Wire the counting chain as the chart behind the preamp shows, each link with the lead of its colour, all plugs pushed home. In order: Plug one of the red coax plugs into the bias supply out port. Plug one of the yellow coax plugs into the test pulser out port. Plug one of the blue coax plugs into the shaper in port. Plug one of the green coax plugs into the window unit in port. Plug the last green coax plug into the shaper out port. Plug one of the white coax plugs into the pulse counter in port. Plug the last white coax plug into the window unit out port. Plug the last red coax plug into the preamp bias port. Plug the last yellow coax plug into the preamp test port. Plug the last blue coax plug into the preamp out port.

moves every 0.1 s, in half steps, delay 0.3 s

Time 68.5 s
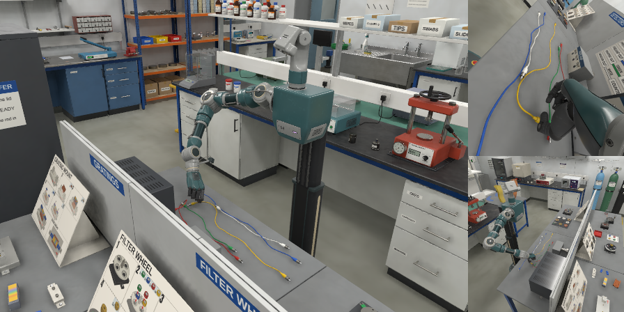C525 R461729612485599493539499408011t517529607i518565608m506544571r490541562l478539557e475634700

R506498500499558489500r500499501e527524522
R506498502499558489500r500499501e532530521
R504498501497562489500
R504498501495570488500
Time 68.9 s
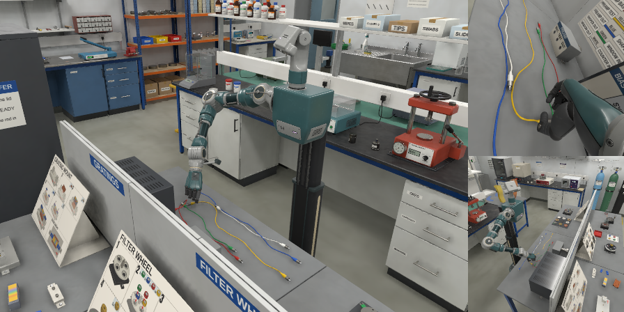C525 R461729612492600499505500400011t517529607i518565608m507543574r490541565l479539559e478635703

R503498503491576487500
R505498503489588489500
R507498506485598488500
R509498506482602491500
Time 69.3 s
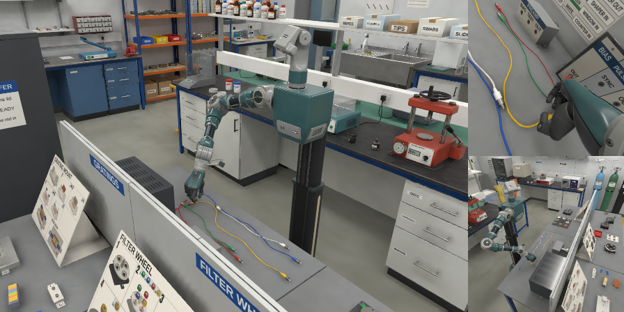C525 R463728612502600499455500411011t517529607i518565608m506543574r490540566l479539559e485642707

R511498507481602493500
R513500506480604497500
R515500506479604501500e608610444
R516500502480602505500e603600426
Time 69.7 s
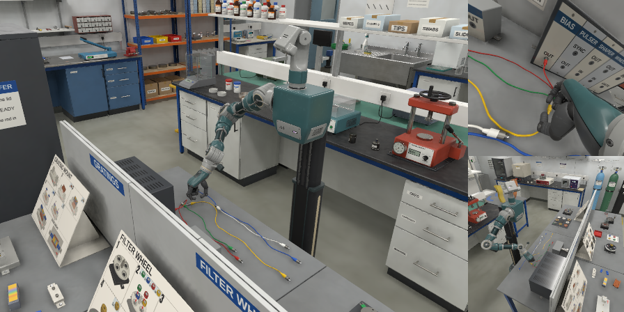C525 R463728613507599487413500452011t517529607i518565608m506543574r490540566l479539559e499657708

R516502500481598507500e595588410
R515502498485586508500e579570405
R514502495490572508500e559552412
R510502494492552506500e537534431
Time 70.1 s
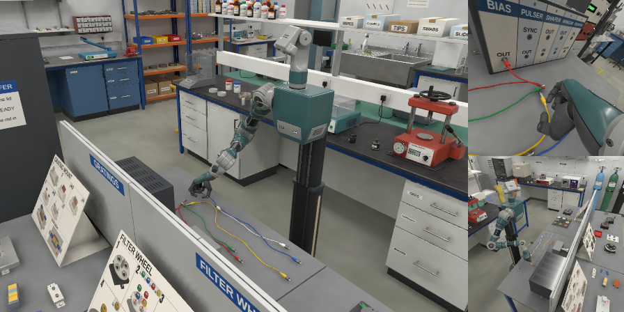C525 R465727614489595471406499535011t517529607i518565608m506543574r490540566l479539559e521680698

R508502494497536505500e521522452
R505500495499518504500
R503498495499506502500
hold
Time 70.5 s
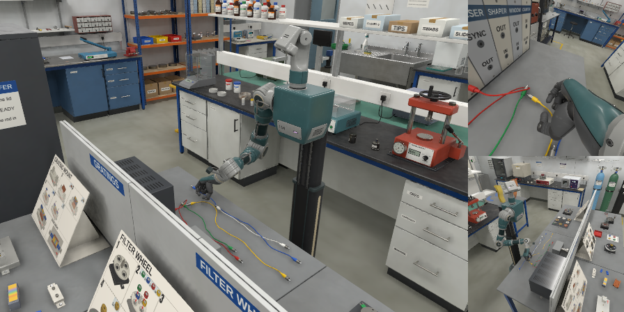C525 R466727614468591474437500578011t517529607i518565608m506543574r490540566l479539559e535691680

hold
R502500499
hold
hold
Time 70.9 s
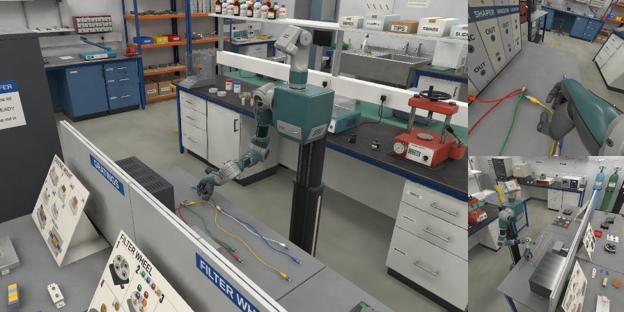C525 R466727614465591477444500583011t517529607i518565608m506543574r490540566l479539559e536693677

R502500499
hold
R502500499
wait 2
R485508500500504500500
R468516502500508500500
R456522501500510500500
R456524501500510500500
R471526500500508500500
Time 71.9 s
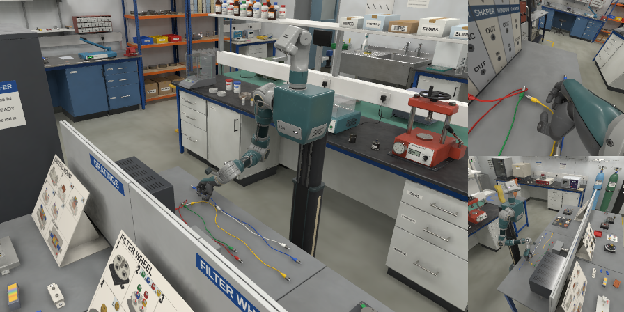C525 R465728614465591477445500584011t517529607i518565608m506543574r490540566l479539559e536693676

R487526501
R498524499500502500500
R502522501
R502514501
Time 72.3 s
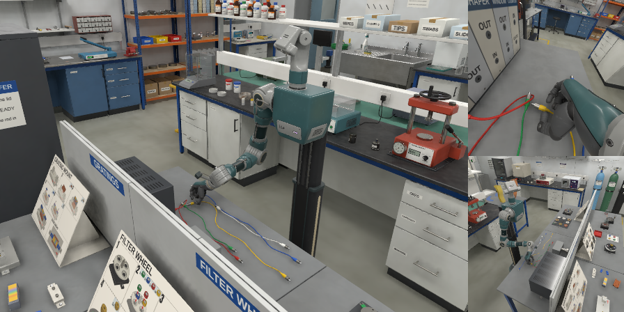C525 R456734614463591479451500587011t517529607i518565608m506543574r490540566l479539559e532694671

hold
Rt499505500i500495500
hold
hold
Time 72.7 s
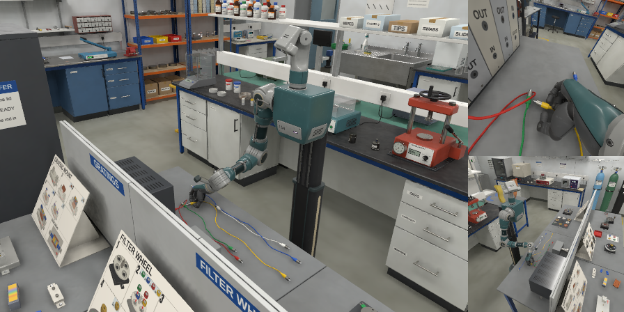C525 R456737614463590479452500588010t518529606i518565607m506543574r490540566l479539559e532694670

Rt500502501i501496501
Ri501496501
Rt499501501i500496501
Rt499500500i499500500
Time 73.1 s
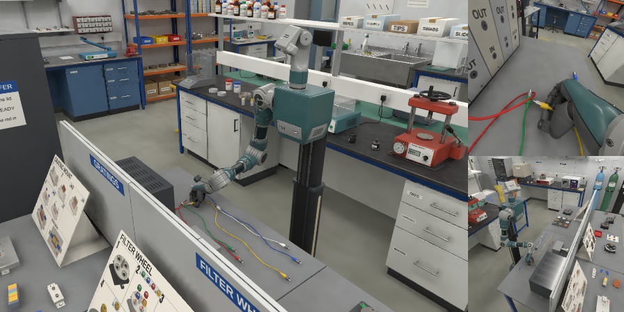C525 R456738614463590479452500588004t518533605i518561607m506543574r490540566l479539559e532694670

Rt500507496i501492495m500500498r500500499l500500499
Rt502516491i504485490m500500497r500500497l500500497
Rt503522486i505480485m500500497
Ri504481487m500500497r500500497
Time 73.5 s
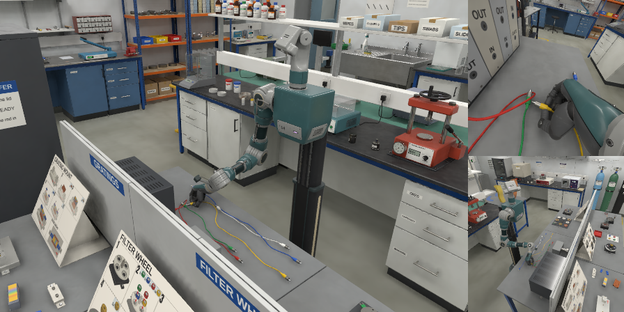C525 R456737614463590479452500588002t518534606i519558608m506543574r490540566l479539559e532694670

Rt503522487i505480487m500500497r500500497l501501498
Rm500500497l501501498
Rm500500497r500500497l501501498
Ri505480486m500500497r500500497l500500498
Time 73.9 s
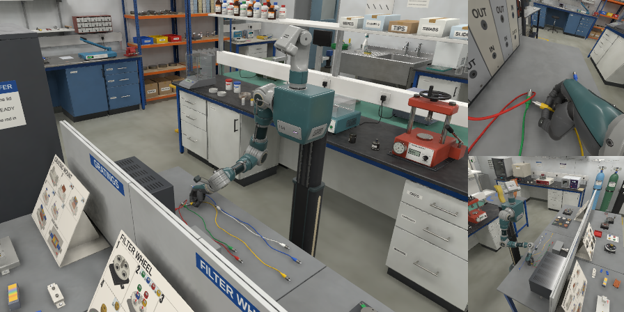C525 R456738614463591480452500588000t518536604i519557606m507543571r490540563l479539556e532694670

hold
Rm500500497r500501498l500500498
hold
hold
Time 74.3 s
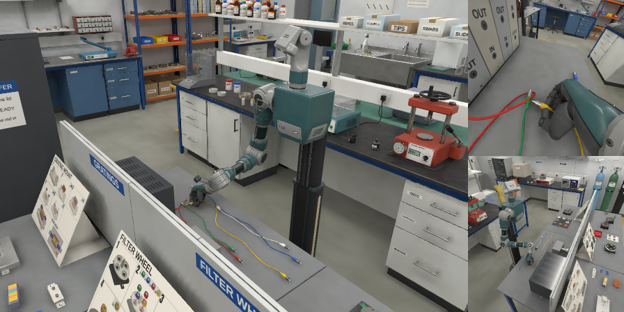C525 R456738614463591480452500588000t518536605i519556607m507543567r490540559l479541554e532694670

R502492499m500501498r500501499l500501499
R502476499e492498508
R497462497498498499500t502520487i504481486r499501499l500501499
R489456493497496497500t502516491i504484490m500501499r499501498l500501499
R471448486492492492500t501512494i503488493m500501498l500501498
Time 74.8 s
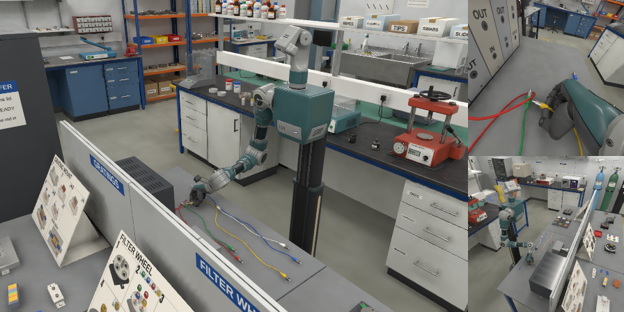C525 R456737614463591480452500588000t518536605i519556607m507544563r490541557l478541552e532694670

R452446477487488486500t501509495i502490495r500501498
R437470471486484482500m500501500r500501499l500500499e440492484
R430500467486482482500m500500501r500501500l500500501e437490481
R442510470491488487500t501511494i502489493
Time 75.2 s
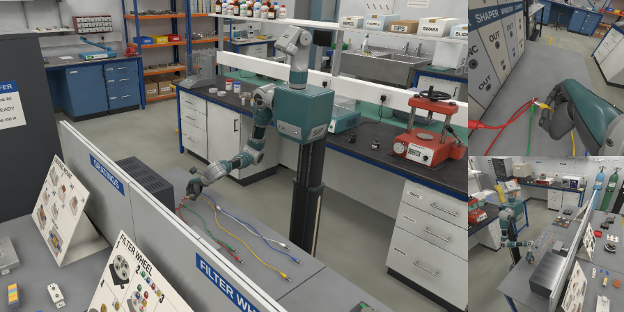C525 R451727612468591474448506585000t518536605i519556607m507545562r490542555l478542550e528694670

R462506473495494495500t501513493i502487492
R484502483t502517491i503483490
Rt501513493i501487492
Rt502511495i501488494
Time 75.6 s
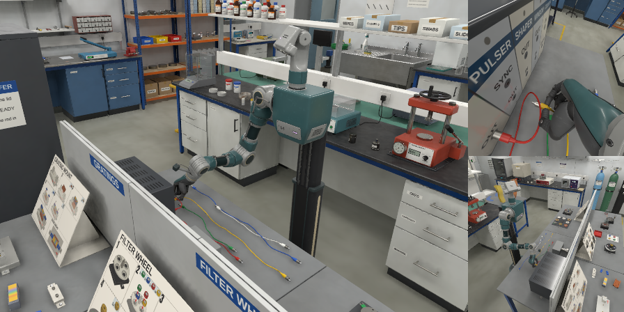C525 R438726605481592464441519579000t518536605i520556607m507545562r490543555l478542550e516692665

Rt502511494
hold
hold
R502498499
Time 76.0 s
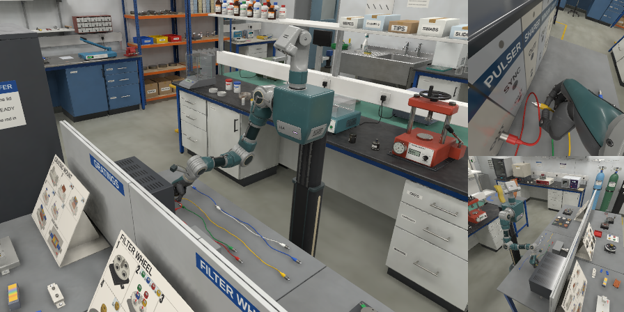C525 R437726603482591464441519578000t517536606i519556608m507545562r490543555l478543551e514692663

hold
R497498495501500498500
R489500489503498497500
R483500485503496497500
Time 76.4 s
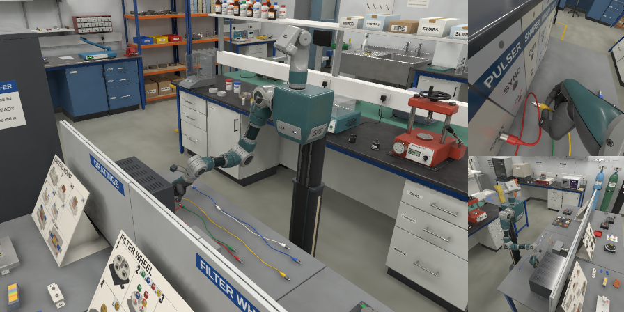C525 R436726603482591464441519578000t518535606i519556608m507545562r490543555l478543551e514692663

R483500485503494497500
R489498489
R495498495
R501498498500500500500
